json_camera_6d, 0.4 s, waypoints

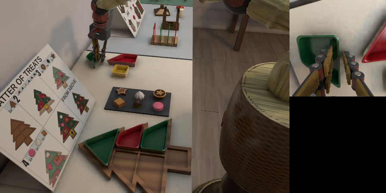R -234 -203 1262, -14 73 67, 94 32 -15, 20. Camera 1481, 1 -76 -65
{"arm": {"position": [-0.234, -0.203, 1.262], "rotation": [0.324, -0.610, 0.723, 0.936, 0.317, -0.153], "gripper": 0.020}}

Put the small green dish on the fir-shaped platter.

{"arm": {"position": [-0.234, -0.203, 1.262], "rotation": [0.325, -0.610, 0.723, 0.936, 0.318, -0.152], "gripper": 0.000}}
